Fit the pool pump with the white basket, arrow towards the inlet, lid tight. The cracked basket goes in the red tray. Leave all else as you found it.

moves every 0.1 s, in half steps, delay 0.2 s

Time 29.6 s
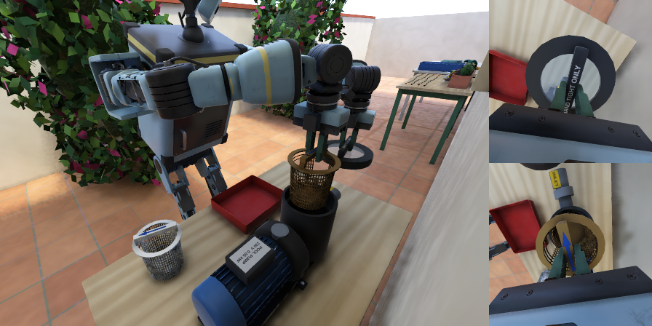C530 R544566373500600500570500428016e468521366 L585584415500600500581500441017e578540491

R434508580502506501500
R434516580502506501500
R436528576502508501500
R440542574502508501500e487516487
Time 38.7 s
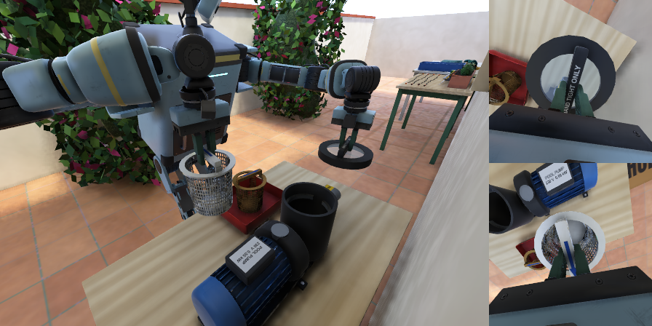C530 R483562362499600500414500449016e407518342 L585584415500600500581500441017e578540491

R605498515499564497500
R607504515498564499500
R606506516500566500500e598486535
R606506516501564498500
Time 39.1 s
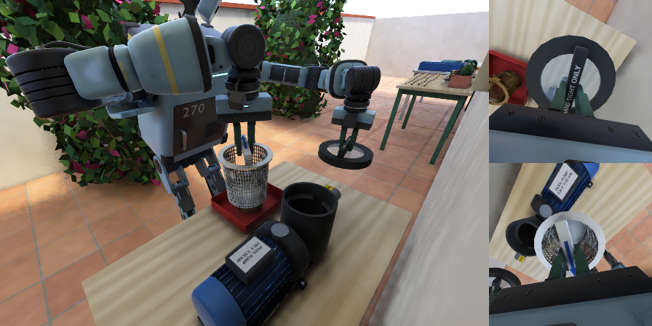C530 R505560365500600500400500495016e428515345 L585584415500600500581500441017e578540491

R607504515499564497500
R605506515498564499500
R600506515498560499500
R583504512498550499500
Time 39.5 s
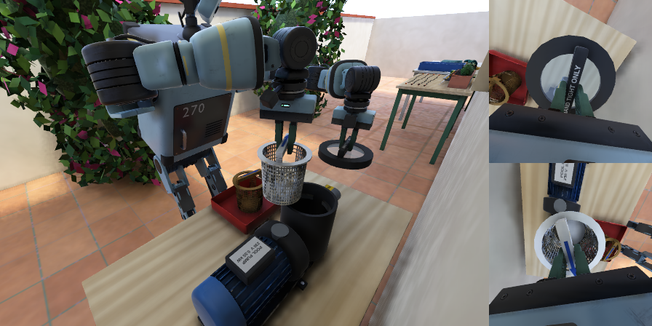C530 R529561369499600500409499542016e450513354 L585584415500600500581500441017e578540491

R565504508501540498500
R535502504501522498500
hold
R499500497
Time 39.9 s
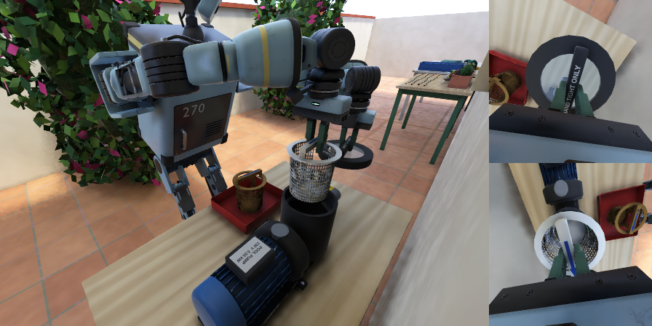C530 R545562371500600500429499571016e468513367 L585584415500600500581500441017e578540491

hold
R500504500
R503522502
R503544502
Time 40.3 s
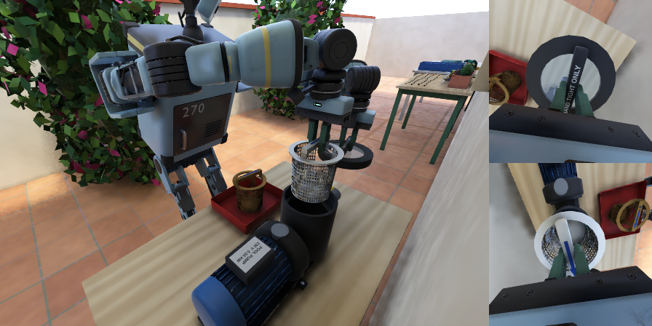C530 R546563371500600500430500571016e469514368 L585584415500600500581500441017e578540491

R503564502
R500576500
R500582500
R500582500
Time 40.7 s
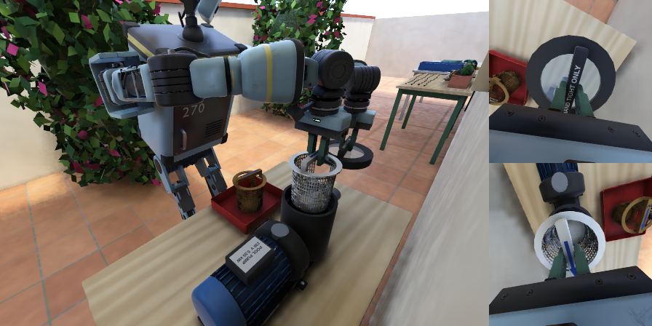C530 R546573372500600500430500571016e469518368 L585584415500600500581500441017e578540491

R500580500
R500574500
R500560500
R500548500
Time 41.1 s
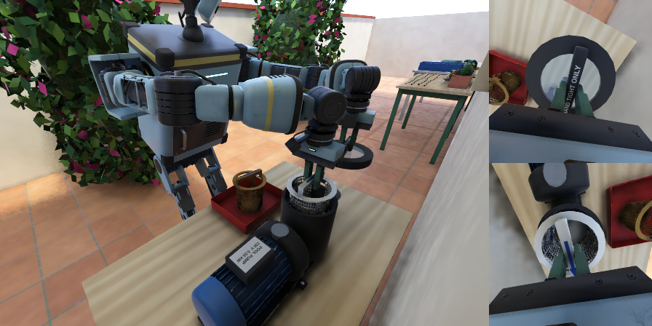C530 R546591372500600500429500571016e470528367 L585584415500600500581500441017e578540491

R500544500
R500544500
R500540500
R500534500
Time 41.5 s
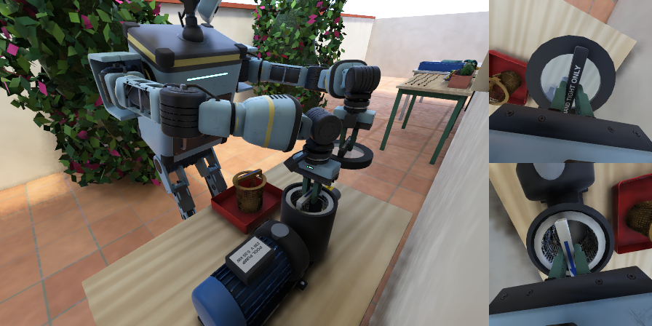C530 R546603372500600500429500571016e470534368 L585584415500600500581500441017e578540491

R500520500
hold
hold
hold
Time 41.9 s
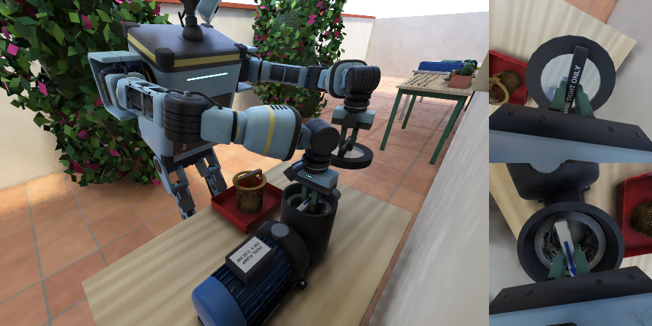C530 R546608372500600500429500571016e471538369 L585584415500600500581500441017e578540491

R499504502500500500524
R497498501500500500525
R497476501
R501448498498500499510
R500430500
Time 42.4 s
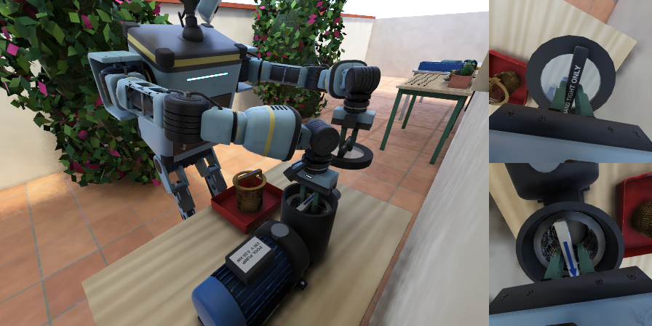C530 R546608372500600500429499571033e471538369 L585584415500600500581500441017e578540491

R496420502500498500506
R482416510500494500500
R464424521500488500511
R438450533502480501500
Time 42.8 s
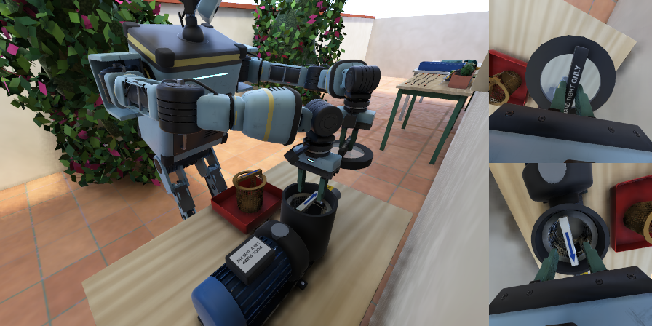C530 R546594372500600500429500570049e470530367 L585584415500600500581500441017e578540491

R421478544502474501512
R411496548500472500500e439480457
R410498549500470500511e444482465 L498498496
R409498551501470503500e448490469 L480498479
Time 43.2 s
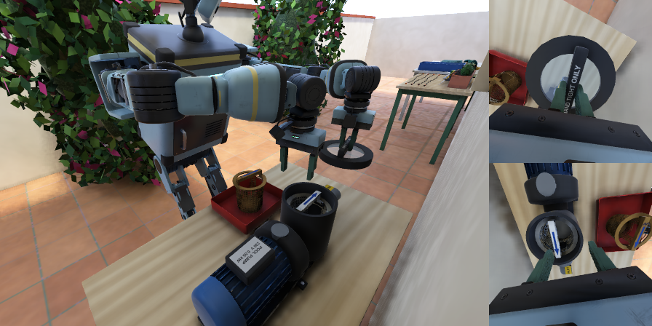C530 R534583379500600500420500560072e460523359 L585584415500600500581500441017e578540491

R409498551501470503511 L457500454
R410498549502470501500 L440498432
R410498549502470501510 L430496422
R412498550501470503500 L426498417
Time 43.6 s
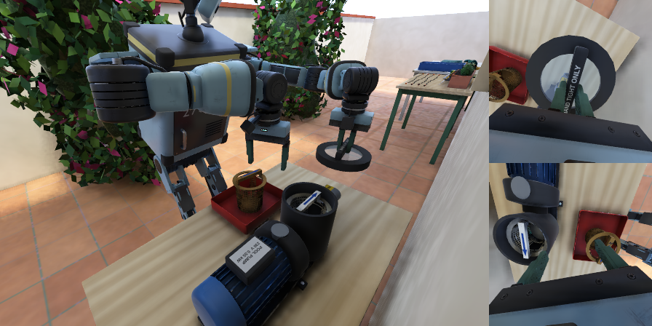C530 R515582390500600499409501541094e448520352 L580584410500600500581500442017e577540486

R419498547499472502506 L428498418e456490421
R431500538500476500500 L429498419e451486422
R447500531502482501500 L428498421e442490422
R471498518502490501500 L430498422e435490425
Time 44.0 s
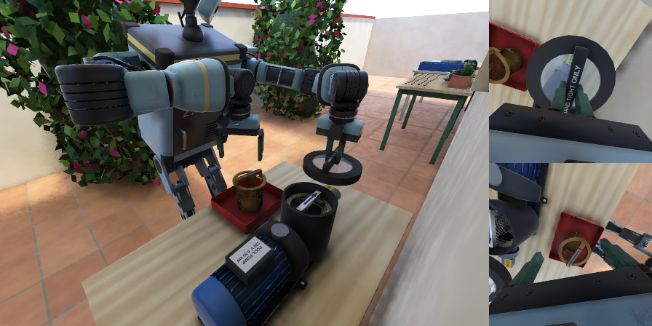C530 R496581400500600499402501520110e440519348 L565584393500600500581500441017e568540469

L436502427e434488431
L451514445
R500500500 L471522467
L488516486
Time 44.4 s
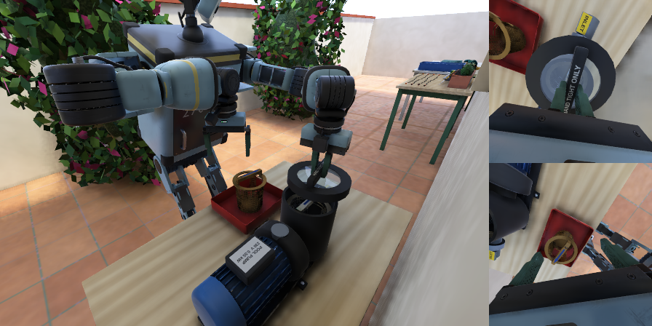C530 R489581404501600500401501511110e438519347 L550584376500600500581500441017e554537452

hold
hold
hold
L497508501
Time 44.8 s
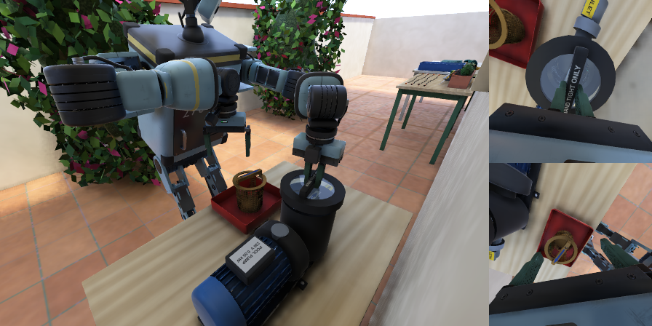C530 R489581404500600500401500511110e438519347 L546587371500600500581500441017e549538448

L496518500
L497524498
L498524499
L500522500
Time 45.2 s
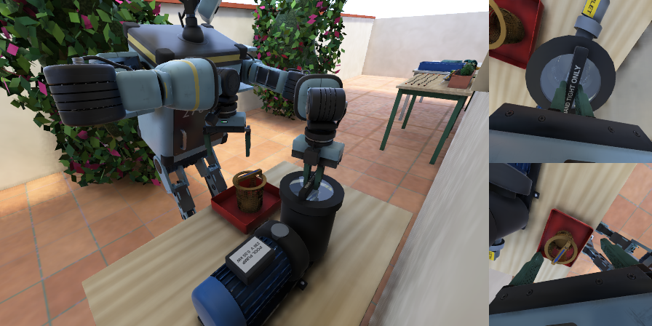C530 R489581404500600500401500511110e438519347 L545589371500600500581500441017e549539448

L500516500
L500508500
hold
hold
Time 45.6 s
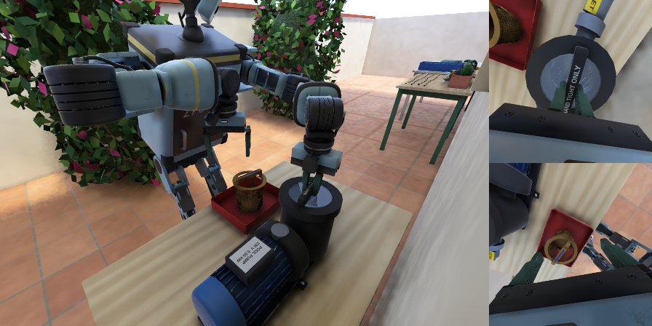C530 R489581404500600500401500511110e438519347 L545594371500600500581500441018e549542448

L500504500500514500500
L500504500500532500500
L500504500500560500500
L500504500500588500500
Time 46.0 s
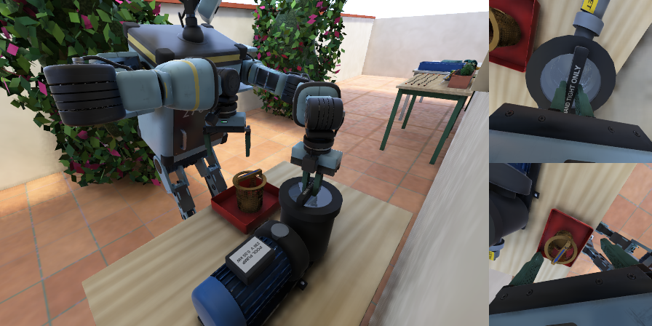C530 R489581404500600500401500511110e438519347 L545594371500600500577500436018e549542448

L501504498500600500500e500492500
L501504498500602500500
L501504498498602499500
L501504498498602499500
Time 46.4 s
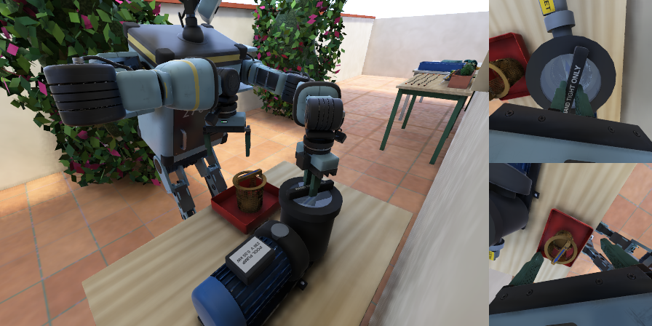C530 R489581404500600500401500511110e438519347 L545594371500600500522500403018e549541448

L501504498498602499500e502494501
L501504498498602499500
L500504496498602499500
L500504496497602501500
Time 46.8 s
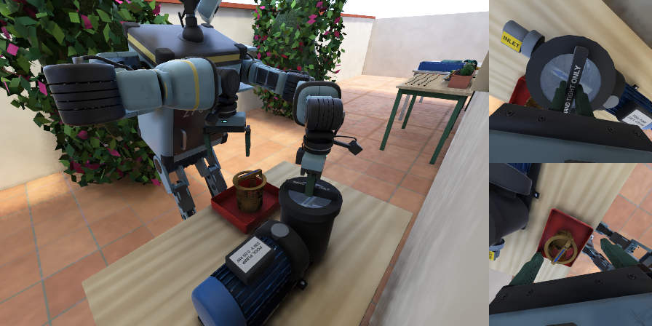C530 R489581404500600500401500511110e438519347 L545594372500600501449500414018e549540448

L500504496497602501500e503496502
L500504496497604501500
L500504496497604501500
L499504495497602501500
